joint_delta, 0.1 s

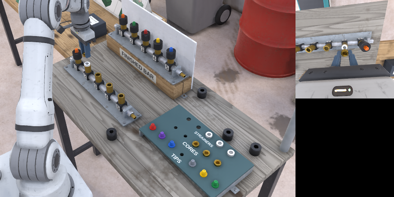R joints -49 35 87 0 58 46, 446 450 153, 0 0 -100, -6 100 0, 23. Torso joints 517. Base. Camera -29 -668 1048, 41 59 -70, 82 -58 -1

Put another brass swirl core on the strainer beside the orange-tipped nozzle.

R500507503500490500477 B500500500
